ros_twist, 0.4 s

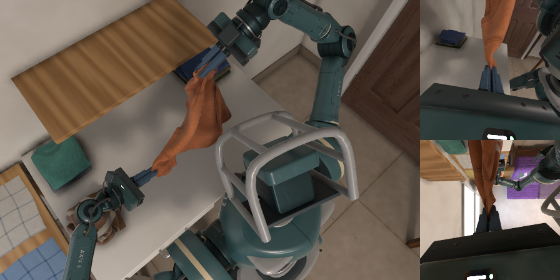R 341 -59 1332, 10 87 -48, -98 0 -21, 4. L 343 144 1031, 3 -93 -35, -100 -1 -7, 2. Base. Camera 4 227 1891, 32 -30 -90, -67 -74 1

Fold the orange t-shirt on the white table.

right_twist: {linear: {x: 0.002, y: 0.037, z: 0.019}, angular: {x: 0.01, y: -0.01, z: 0.01}}
right_gripper: {position: 0.006}
left_twist: {linear: {x: 0.006, y: -0.024, z: -0.023}, angular: {x: -0.09, y: 0.03, z: -0.02}}
left_gripper: {position: 0.000}
cmd_vel: {linear: {x: 0.000, y: 0.000}, angular: {z: 0.000}}
